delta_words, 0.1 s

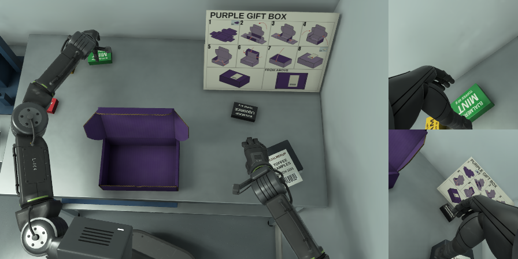R 165 1148 330, -2 99 17, -12 -17 98, 70, tips 13 -2 104, 18 80 105, 4 81 105, -10 81 102, -23 81 89. L -343 1243 765, 0 100 0, 10 0 -100, 73, tips 12 3 104, 18 -82 105, 4 -82 105, -10 -82 103, -23 -81 89. Base. Camera 2160, 0 94 34, 100 -1 0

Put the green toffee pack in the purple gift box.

R right 0 open 1t500500500i500500500m500500500r500500500l500501499 L left 3 down 29 away 1 tipaway 0t500500500i500500500m500500500r500500500l500499499 B500500500
